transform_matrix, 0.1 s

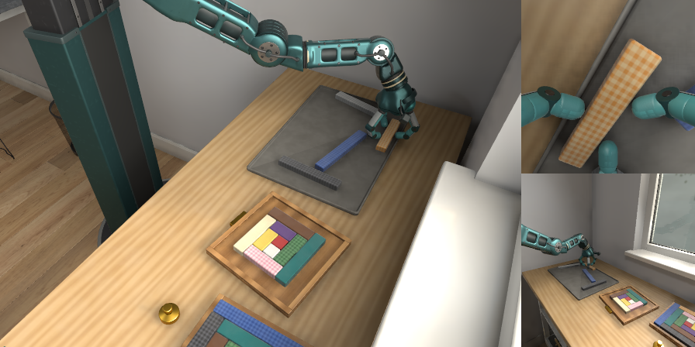R 689 142 774, 1 0 -100, -98 20 -1, 48, tips 0 -32 136, 28 16 137, -28 16 137. Base. Camera 634 -785 1473, -23 67 -70, 95 32 0
matrix: -0.203 -0.979 0.007 0.689 -0.979 0.203 0.003 0.142 -0.005 -0.007 -1.000 0.774; gripper: 0.048; thumb: 0.000 -0.032 0.136; index: 0.028 0.016 0.137; middle: -0.028 0.016 0.137
base: 0.000 0.000 0.000

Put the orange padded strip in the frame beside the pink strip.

matrix: -0.203 -0.979 0.007 0.689 -0.979 0.203 0.003 0.142 -0.005 -0.007 -1.000 0.773; gripper: 0.039; thumb: 0.000 -0.028 0.136; index: 0.023 0.014 0.137; middle: -0.023 0.013 0.137
